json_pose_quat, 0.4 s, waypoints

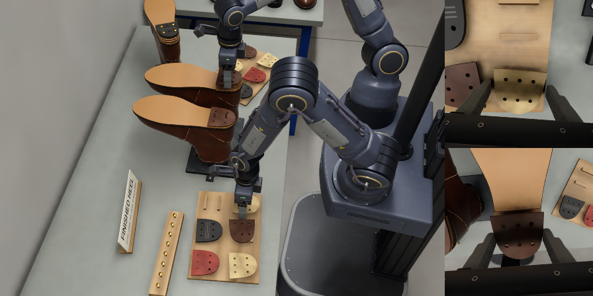R 490 -49 244, 0 0 -100, 13 -99 0, 70. L 366 234 27, 0 0 -100, 11 -99 0, 82. Base. Camera 211 971 1189, 18 -61 -77, -96 -27 -1
{"right": {"position": [0.490, -0.049, 0.244], "rotation": [0.000, 0.998, 0.064, 0.001], "gripper": 0.070}, "left": {"position": [0.366, 0.234, 0.027], "rotation": [0.001, 0.998, 0.056, 0.002], "gripper": 0.082}, "base": [0.000, 0.000, 0.000]}

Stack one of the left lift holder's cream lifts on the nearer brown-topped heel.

{"right": {"position": [0.490, -0.049, 0.235], "gripper": 0.060}, "left": {"position": [0.366, 0.234, 0.026]}}
